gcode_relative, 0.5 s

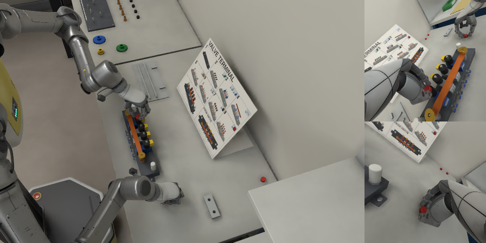R 527 -287 17, 0 0 -100, 100 1 0, 19, tips 16 33 134, 26 67 136, 7 68 135, -11 43 72. L 508 64 109, 0 0 -100, -86 50 0, 12, tips 16 -35 134, 25 -63 136, 6 -64 135, -11 -46 60. Base. Camera 380 -796 1221, 21 56 -80, 95 -32 2

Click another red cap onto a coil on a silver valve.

T1 G91 G1 X0.0 Y0.0 Z0.0 A0.0 B0.0 C0.0 S0.0
T1 M100 (thumb) 0.6 8.2 -2.5
T1 M100 (index) -0.4 -6.5 -2.0
T1 M100 (middle) 0.0 -4.5 -1.5
T1 M100 (ring) 0.0 0.0 -2.1
T2 G91 G1 X0.0 Y0.0 Z0.0 A0.0 B0.0 C0.0 S0.0
